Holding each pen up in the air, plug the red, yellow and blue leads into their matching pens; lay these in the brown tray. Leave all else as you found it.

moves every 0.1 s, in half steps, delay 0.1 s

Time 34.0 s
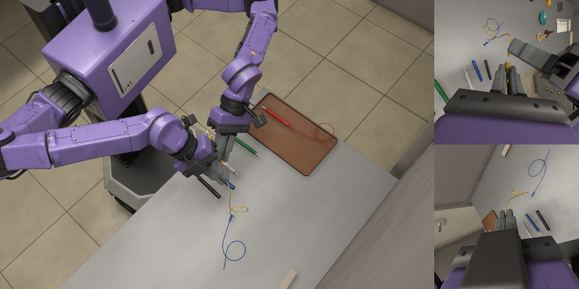C562 R492729344560577478420554472005e378676338 L488730357473573438420447472011e519711471

L500500500
hold
hold
hold
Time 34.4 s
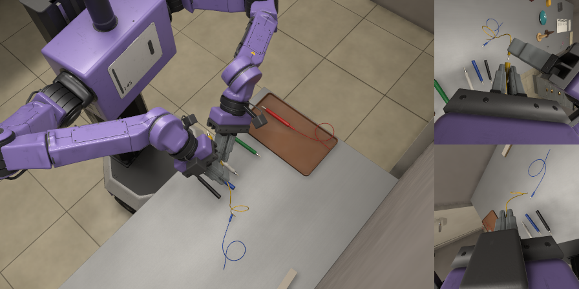C562 R492729344560577478420554472005e378676338 L488730357473573438420447472011e519711471

hold
R498500502
R497500505
R497498507498500498500
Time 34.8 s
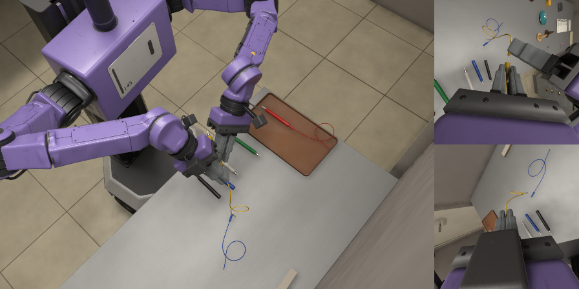C562 R492729344560577478420554472005e378676338 L488730357473573438420447472011e519711471

R498498509
R498500509500500500500
R496500511
R496500511
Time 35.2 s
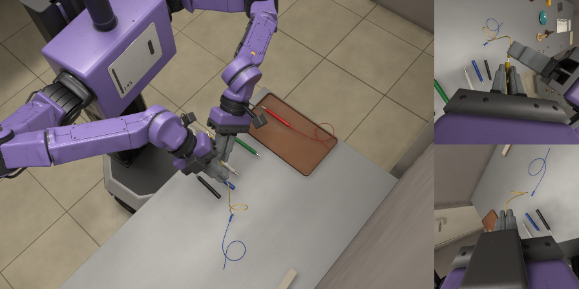C562 R491729346560577477420554472005e378675339 L488730357473573438420447472011e519711471

R494500512
R496500509
hold
hold
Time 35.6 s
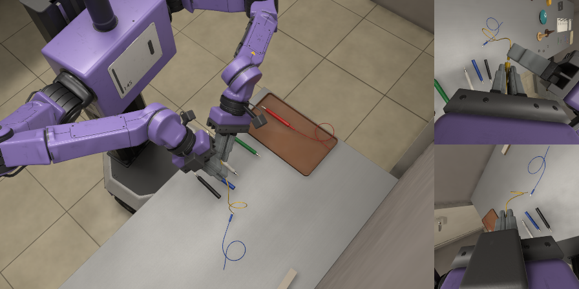C562 R491729347560577477420554472005e378675339 L488730357473573438420447472011e519711471

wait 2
R499500506 L502498498498500500500
R498500509502500502500
R497500513
R495502513
R495502515 L502500498
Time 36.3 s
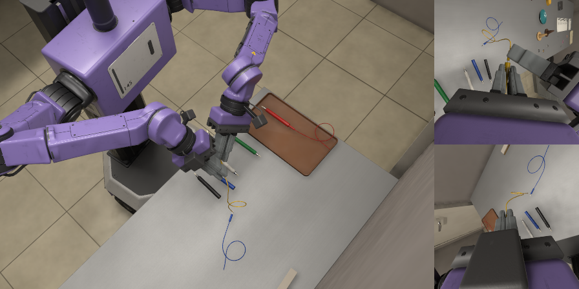C562 R491729347559577477420554473005e378674340 L488730357472573438420446472011e520711471

R497502513502498502500
hold
R498500509
R497500507
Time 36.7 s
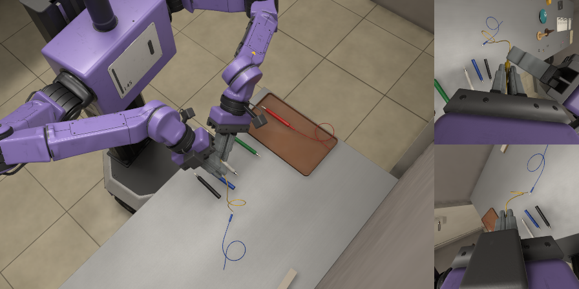C562 R491729348559577477420553473005e378674340 L488730357472573438420446472011e520711471

R498500502502498500500
R500500500
R501500496500498500500
R503500495
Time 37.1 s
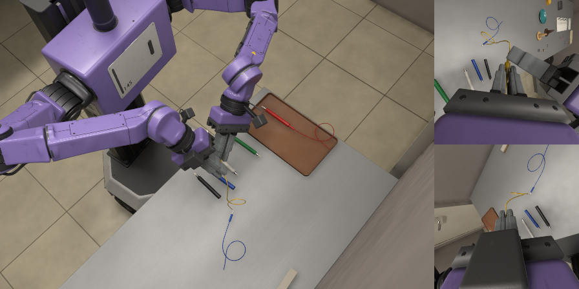C562 R491729348560577477420554472005e377674340 L488730357472573438420446472011e520711471

R503500493498500500500
hold
hold
hold
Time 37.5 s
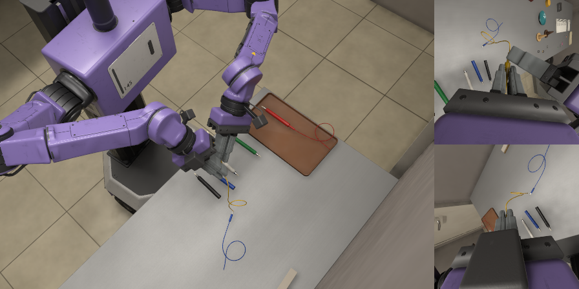C562 R491729347560577478420553472005e378675340 L488730357472573437420446472011e520711471

hold
R500500500500500500500
hold
hold
hold
R500500500
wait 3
R500500500500500500531
hold
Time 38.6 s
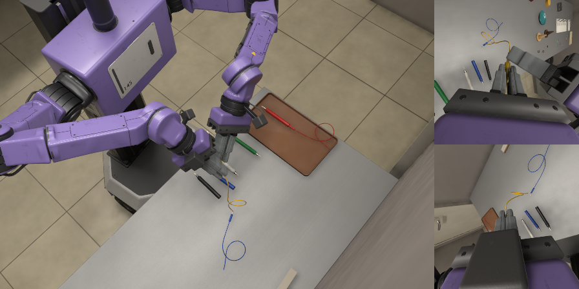C562 R491729348560577478420553472028e378675340 L488730357472573437420446472011e520711471

hold
hold
R500498500
R498494498
R493490497 L502500502
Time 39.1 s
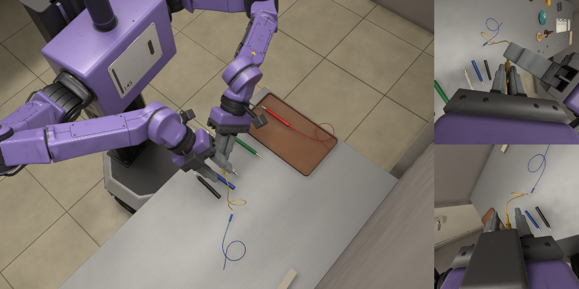C562 R491729347560577478420553472036e377675339 L488730357472573437420446472011e520711471

R487482497498502500500 L508500506502498498500
R483480498e485508495 L518500514505494495500
R483486496499508504500e493508495 L537500527508490490500
R486500491500512510500e508502498 L556502541511484485500
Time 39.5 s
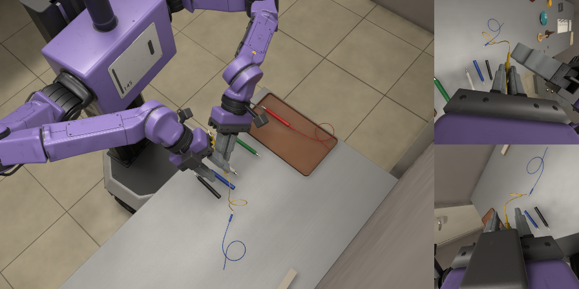C562 R489726347559577476420553472036e375675339 L490730358475574438420448470011e520709473

R494526483500520518500e533486509 L576504555514480478500
R505548476499526525500e555474518 L591504568515476476500
R510566473500530527500e575474524 L599502574517474474500
R514572470500532529500e586478526 L601502576519474473500
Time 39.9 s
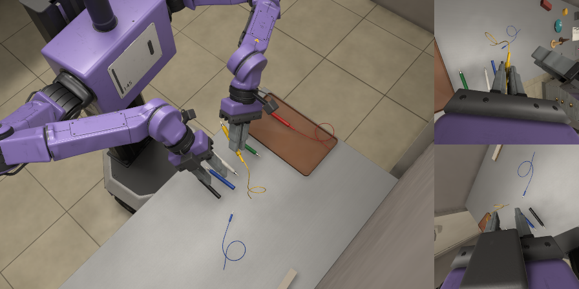C562 R488731344547583470412544483036e383672341 L504730368492581442419461456011e522705482

R512576471500534529500e591480533 L601502576521474473500
R512576471500534529500e597486538 L599502574521472473500
R512574471498534529500e598496535 L599502576521472473500
R512572473498532529500e599512529 L597500575519474473500
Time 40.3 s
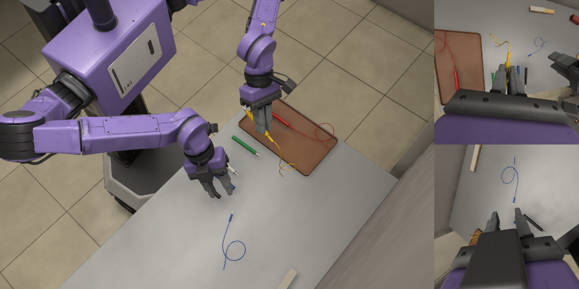C562 R490745338524590463404527503036e400670347 L522731381515586452422480440011e521700490

R512572473500532529500 L587500567517476476500
R510572473500532529500 L574500555514480480500
R511566475499528525500 L552498540511484485500
R508556480499524523500 L535498527506490490500
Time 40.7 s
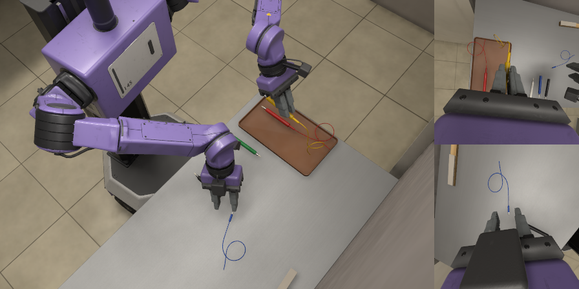C562 R492758333500592461403509522036e417675351 L536731392533587463430496429011e521698495

R508538488499518515500
R505524493500512510500 L506500507502498498500
L500500502
R500506498
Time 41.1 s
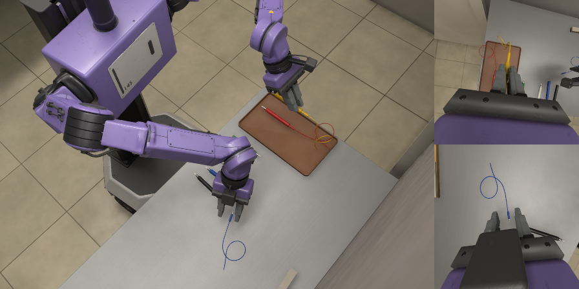C562 R494765331487591462405500533036e425679354 L540731395537587466432500426011e521697496

hold
hold
hold
hold
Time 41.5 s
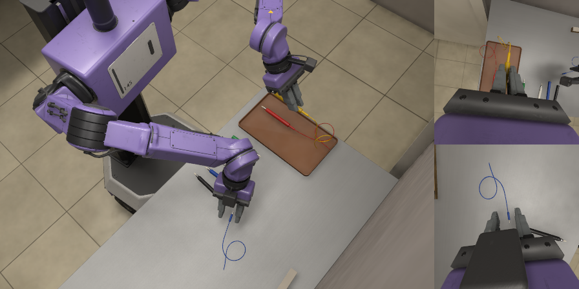C562 R493765331487591462405500532036e425679354 L540731395537587466432500426011e521697496

hold
hold
hold
hold
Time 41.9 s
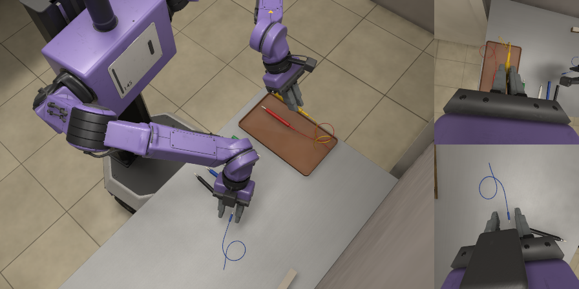C562 R493765331487591462405500532036e425679354 L540731395537587466432500426011e521697496

hold
hold
R498510500500500500486e501508494 L500510500
R498522500500502500500e505512493 L498522500
R498540500e511518493 L495546503e508524506
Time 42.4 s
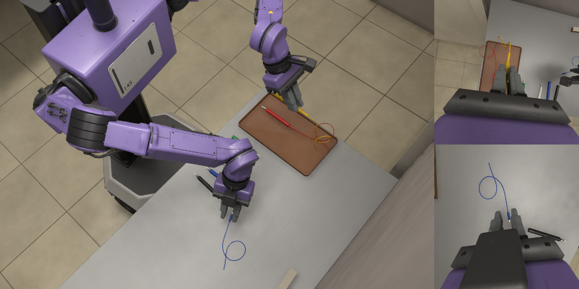C562 R493767331486591462406500533022e425680353 L539733395537587466432500426011e521698496

R500550500e513520495 L490566508e509532512
R500544500e513518495 L483588516e509538521
R500530500 L476602522e509540523
R498514500 L471610525e509544523
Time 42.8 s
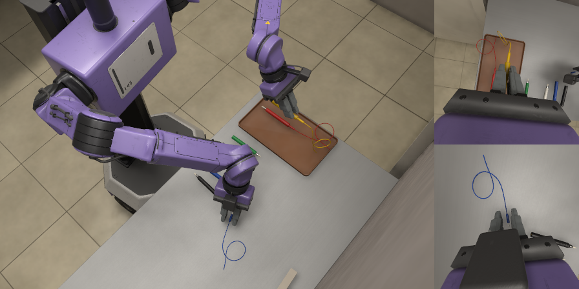C562 R493774331486591462406500533022e427684352 L537746397537587466432500426011e523704499

L469612525
L473604525
L478594519
L485574514
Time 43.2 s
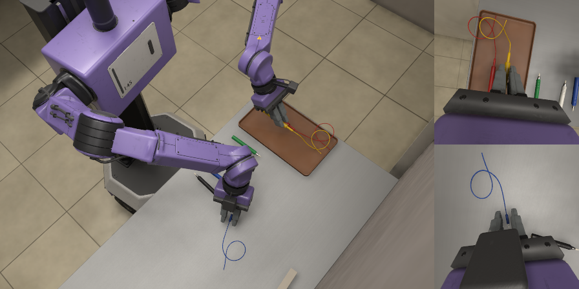C562 R493775331486591462406500533021e427684352 L532767401537587466432500426011e524711503

L491556506e503524503
L495534503e502522502
L498520502
hold
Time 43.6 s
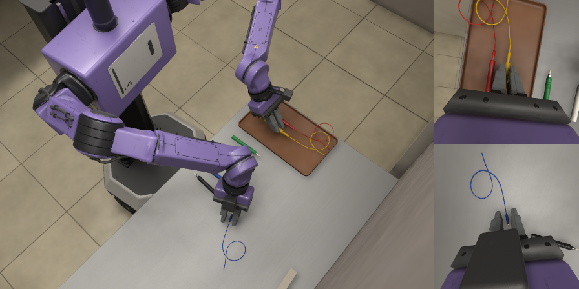C562 R493775331486591462406500533021e427684352 L531773402537587466432500426011e524714503

hold
L500500500
hold
hold
R500502500
hold
R500504500
R500506500
hold
R500500500
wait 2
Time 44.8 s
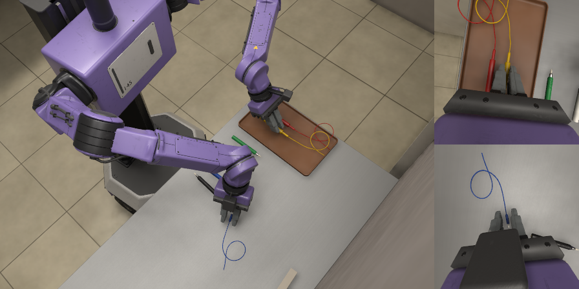C562 R493775331486591462406500533021e427684352 L531773402536587466432500427011e524715503

hold
hold
hold
R500500500500500500478 L500500500500500500511
hold
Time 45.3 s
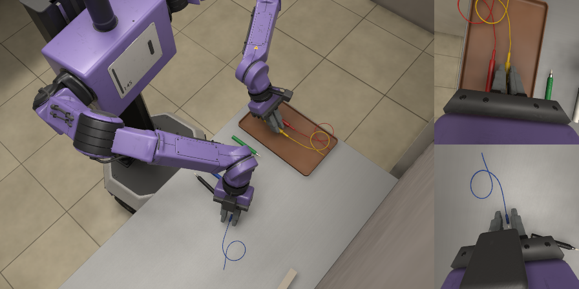C562 R493775331486591462406500533020e427684352 L531773402537587466432500426022e524715503

hold
hold
R500496500 L500496500
R500488500 L500492500
R500476500500498498500 L500480500
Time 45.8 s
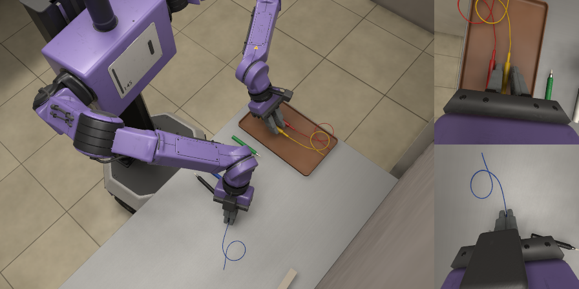C562 R493774331486591462406500533005e427683352 L531773402537587466432500426022e524714503

R502460500501492496500 L498466500
R504446499502486489500 L494456493
R504438499505478485500e444470478 L484454483
R506434499506470480500e431472468 L469460464500498500500
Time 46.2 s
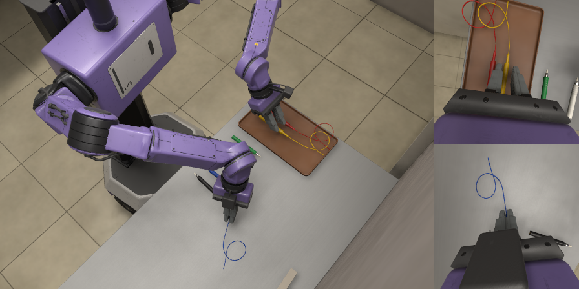C562 R494767331492592462404504528005e421679351 L531767402537587466432500426022e524711502

R506434499507464478500e422478462 L451474445
R508434500507462476500e419484461 L436486426e496482411
R508436500508462474500 L425498412500496500500e491486395
R508436500508462474500 L419502405e482488385
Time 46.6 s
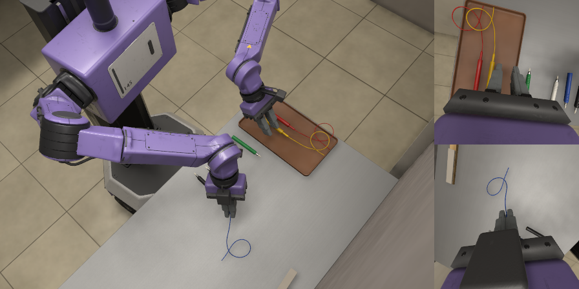C562 R495756331513593466402516507005e407676344 L522763392537587466433500426022e523707488

R506436499506462474500 L414506402500496500500e471486379
R503436497504462474500 L414504402e463490383
R498438492504462474500 L414504402500496500500e453492383
R495440485502462473500 L418504410e450498395
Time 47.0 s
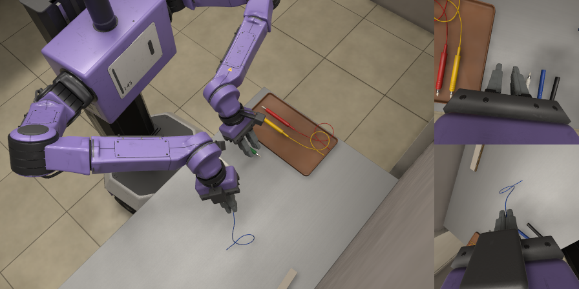C562 R496744331535590475406532485005e393678337 L507764375538587468435500424022e517705467

R489444478500462471500 L426504418498496500500e449500409
R488448474498466472500 L442504433e455504428
R486454474498470474500 L459502454e466504450
R489462480497474478500 L476502475
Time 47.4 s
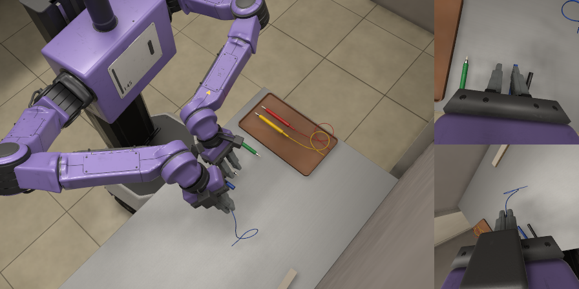C562 R494734327554583485419547465005e379686331 L495764361538587469437500423022e508705453

R493474487498482484500 L489500488
R496484493500490490500
R498494498499496496500
R500498500
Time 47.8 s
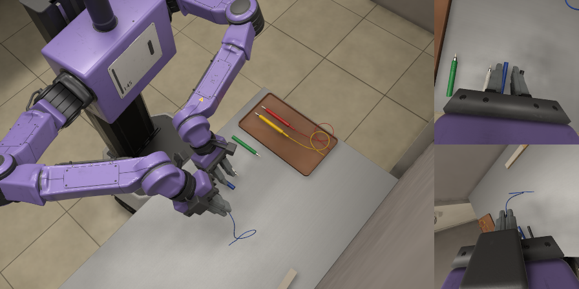C562 R493730325563577490428554457005e374690330 L493765358538587468437500423022e507706451

hold
hold
hold
hold
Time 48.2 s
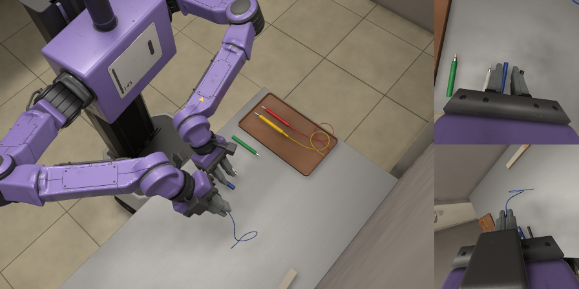C562 R493730325563577490428554456005e374690330 L493764358538587468436500423022e507706451

hold
hold
hold
hold
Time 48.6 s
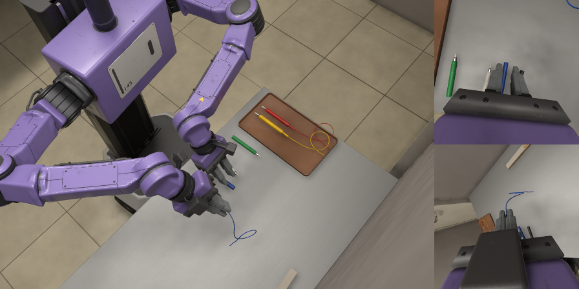C562 R493730325563577490428554456005e374690330 L493765358538587468436500423022e507706451

hold
L502510500
L502524500
L502542500
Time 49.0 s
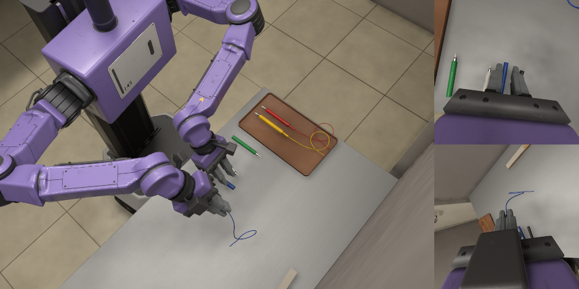C562 R493730325563577490428554456005e374690330 L493765358538587468436500423022e507706451

L500550500
L500546502e503526497
L500530502
L500516502
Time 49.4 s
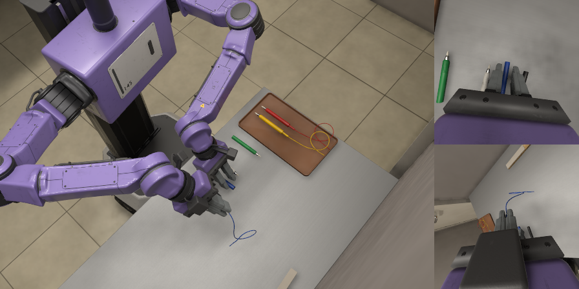C562 R493730325563577490428554456005e374690330 L493773358538587468436500423022e508710450

R500498500 L500506500
hold
hold
hold
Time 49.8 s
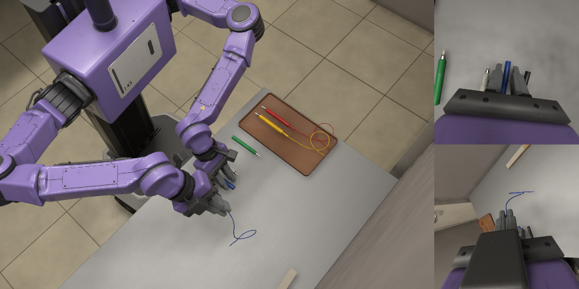C562 R493730325563577490428554456005e374690330 L493774358538587468436500423022e508711450

L500500500
L500498500
hold
hold
hold
L500498500500502500478
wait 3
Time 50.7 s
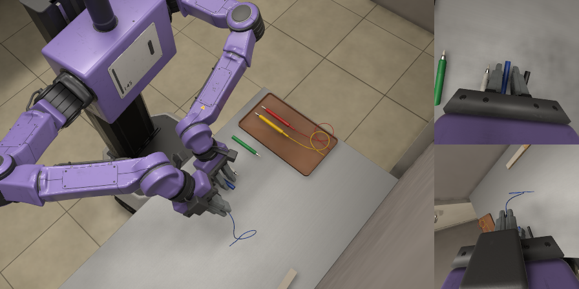C562 R493730325563577490428554456005e374690330 L493774358538587468436500423022e508710450

hold
hold
L500496500
L500490500
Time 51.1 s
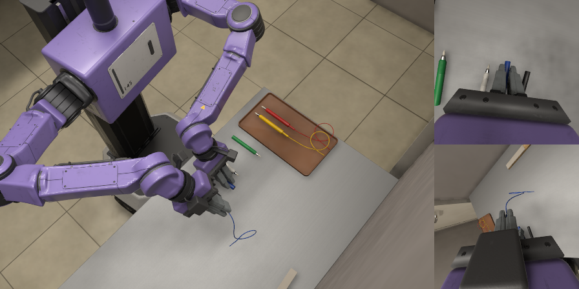C562 R493730325563577490428554456005e374690330 L493774358538587468436500423011e508710450

R501500504 L500474502498500500500
R504500509 L500456502495504505500
R511500522 L501436506490508510500e522484534
R521498536 L504422509486512518500e534490552
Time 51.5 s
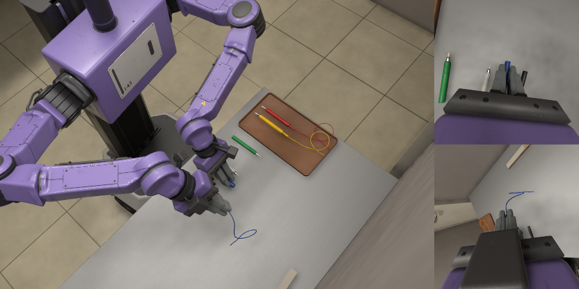C562 R494730327563577490428554456005e375689330 L493766359534587463434494425011e509708453

R530498553 L509414514481516523500e545498572
R537498565 L513410520478520528500e547504582
R543500574 L516408525474522530500e547514590
R544500578 L516408527474524530500e540518587
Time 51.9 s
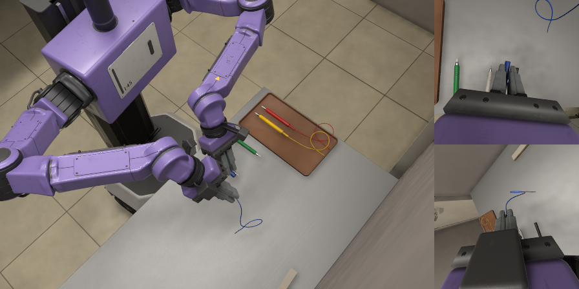C562 R499730336563577490428553456005e382684332 L495752362517585451429476434011e517708467

R542500577 L516408527474524530500e533522581
R535498572 L516410525474522529500e524520570
R526498562 L517420519477520526500e519524555
R515498550 L515434513483516522500
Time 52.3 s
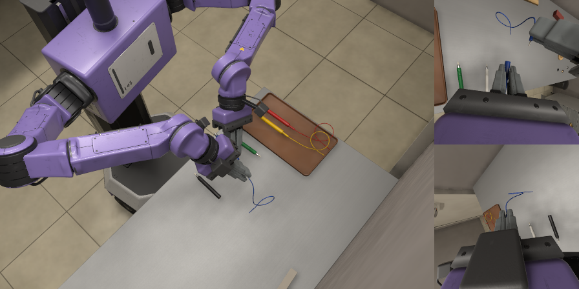C562 R506730349563577490427553456005e390679337 L498736366495578437427454449011e522711480

R506500536 L513454505487512515500
R499500521 L508474498492506510500
R496500511 L503490495
hold
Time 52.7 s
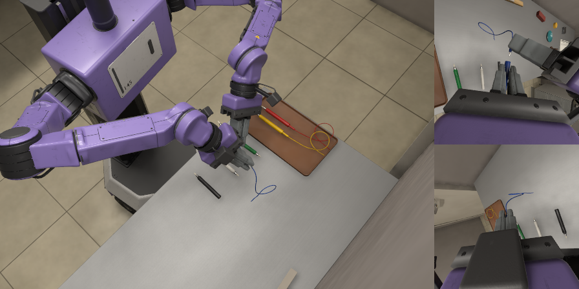C562 R507729354563577490428554456005e392676338 L500730367486573433428446456011e523713482

hold
hold
hold
R498502500
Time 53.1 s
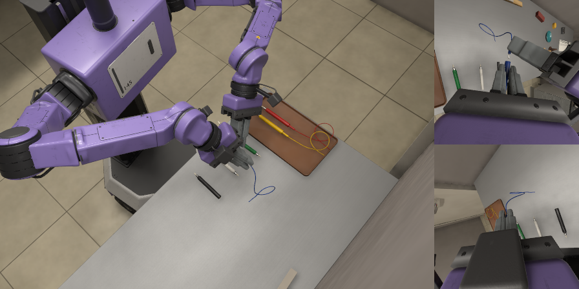C562 R507729354563577490428554456005e392676338 L500730366486573433428446456011e523713482

R497502503502498500500
R495502505
R495500507
R494500510
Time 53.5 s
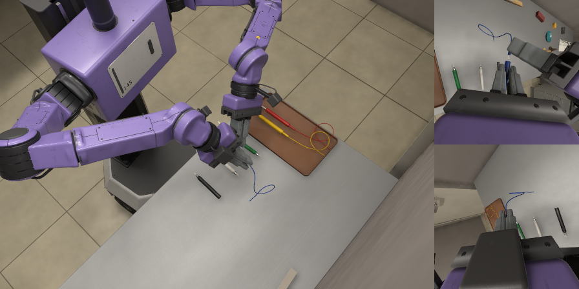C562 R506730355563577491428554456005e391676338 L500730366486573433428446456011e523713482

R494500510500500502500
R494500510
R494500512
L502500500
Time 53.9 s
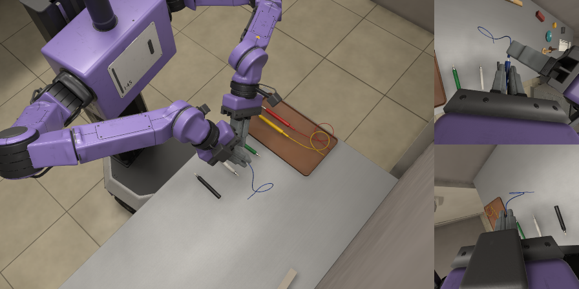C562 R505730356563577491428554456005e391676339 L499730367486573434428446456011e523713482

hold
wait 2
R497500505
R495500507502500502500
R494500510
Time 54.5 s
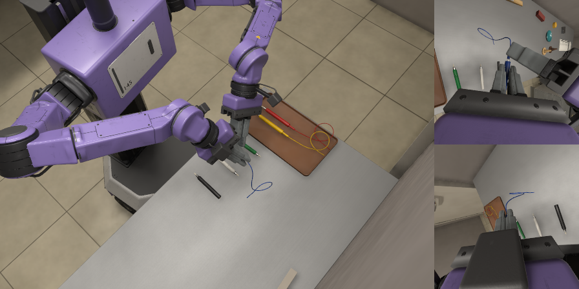C562 R505730357563577491428554457005e391675339 L499730367485573434428446456011e523713482

R492500512
R493500514
R493500514
hold
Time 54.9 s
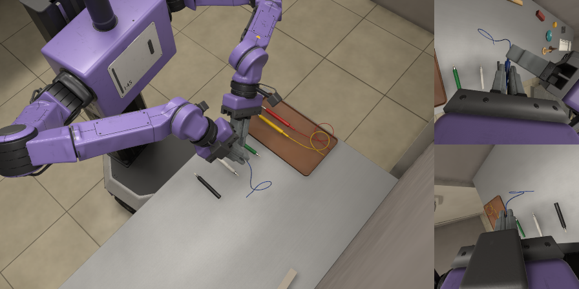C562 R504730358563577491427554457005e390675339 L499730367485573434428446456011e523713482

hold
hold
R498500502
R502500500500498500500
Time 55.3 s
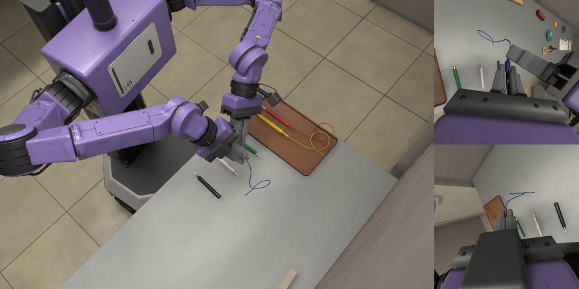C562 R504730358563578491427554457005e390675339 L499730367485573434428446456011e523713482

R503500495
R503500495e501510496
R503500495
R503500495
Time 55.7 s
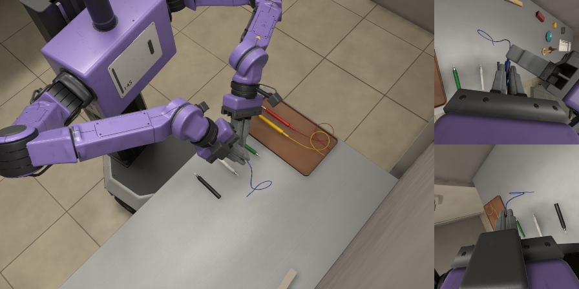C562 R505730357562578492428554456005e390676339 L500730366486573433428446456011e523714482

R501498496
R502498498498500498500 L498498502
hold
hold
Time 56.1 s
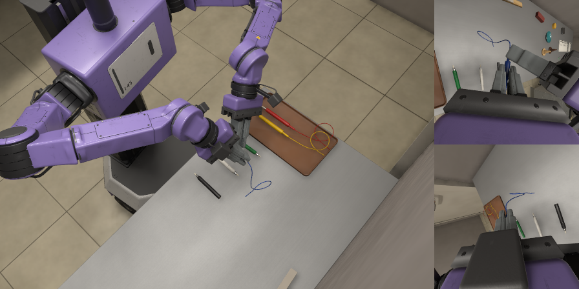C562 R505730357563577491428554456005e390676339 L500730366486573433428446456011e523714482

hold
hold
hold
R500500500500500500500
hold
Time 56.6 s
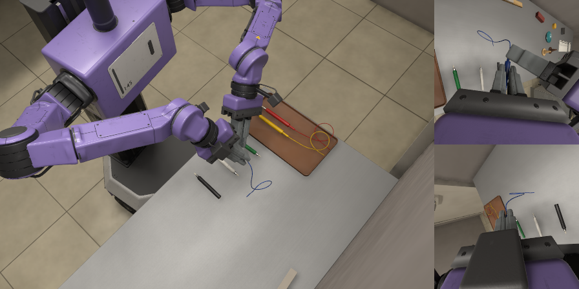C562 R505730357563577492428554456005e390676339 L500730366486573433428446456011e523713482

hold
hold
R500500500
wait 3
R500500500500500500531
hold
hold
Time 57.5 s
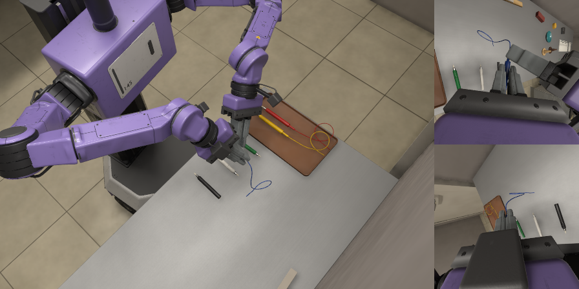C562 R505730357563577492428554456034e390676339 L500730366486573433428446456011e523713482

hold
R500498500
R498496498
R495490495 L502500502
R487480495 L507500505502498498500
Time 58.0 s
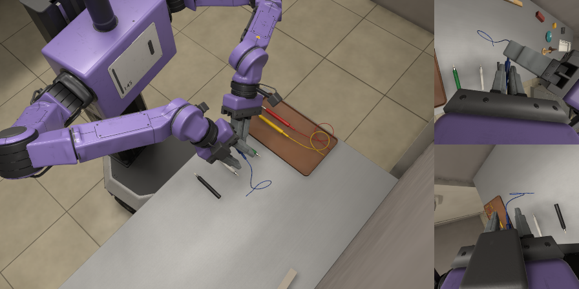C562 R504729357563577492428554456036e390676339 L500730366486573433428446456011e523713482

R478472493 L515500511505496495500
R466464485 L529500520510494488500
R455462475 L543502529514490482500
R451464466 L560502540519486477500
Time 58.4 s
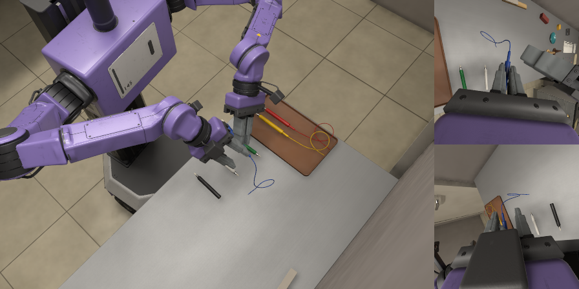C562 R499724355563577492428554456036e383676338 L504730369493577436426453452011e523711484

R453470463 L572504547523482474500e498472517
R462480470 L577502552524482472500
R474488477 L580502554524482470500
R487494489 L580502556526480470500
